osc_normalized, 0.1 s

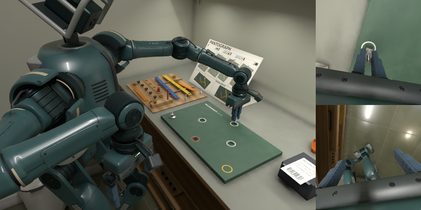R 311 -313 231, -1 0 -100, -38 -92 0, 110. L 604 284 60, 1 0 -100, -68 -73 0, 14. Base. Camera 466 -663 676, -20 83 -52, 97 22 -3

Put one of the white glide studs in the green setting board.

[0.000, 0.000, 0.000, 0.000, 0.000, 0.000, -1.00, 0.000, 0.003, -0.013, 0.007, 0.017, 0.014, 1.00, 0.000, 0.000, 0.000]
